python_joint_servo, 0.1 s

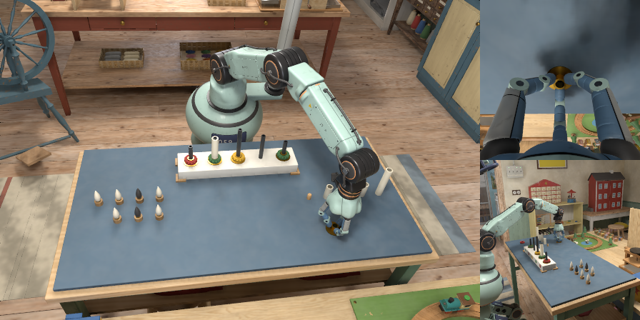R joints -21 47 56 -4 67 -37, 587 236 30, 0 0 -100, 51 86 0, 16, tips 0 -16 145, 14 8 145, -14 8 145. Torso joints 162. Base. Camera 1191 -202 913, -71 16 -69, 16 99 6
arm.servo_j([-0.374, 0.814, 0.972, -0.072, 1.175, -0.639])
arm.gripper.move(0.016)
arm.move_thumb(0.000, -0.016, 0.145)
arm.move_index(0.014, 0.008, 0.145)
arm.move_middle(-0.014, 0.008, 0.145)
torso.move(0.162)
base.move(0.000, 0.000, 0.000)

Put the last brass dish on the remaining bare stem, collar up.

arm.servo_j([-0.374, 0.804, 0.974, -0.072, 1.183, -0.639])
arm.gripper.move(0.001)
arm.move_thumb(0.000, -0.007, 0.141)
arm.move_index(0.002, 0.002, 0.139)
arm.move_middle(-0.002, 0.001, 0.139)
